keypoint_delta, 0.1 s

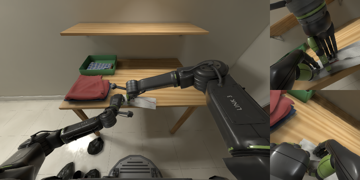R -40 509 392, -14 98 -12, 10 14 99, 42, tips 15 18 125, 21 75 125, 4 75 125, -13 76 122, -27 78 109. L -86 515 387, 15 85 50, 3 50 -86, 0, tips 16 -43 125, 24 -54 127, 3 -45 125, -13 -47 122, -28 -49 110. Base. Head 0 46. Camera 532, 0 72 70, 100 0 0

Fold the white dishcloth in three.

R501500505498500495499501504t500500500i500500500m499500500r500500500 L500503500499500500499500500t503471485i495518492m502506496r500499500l501500500
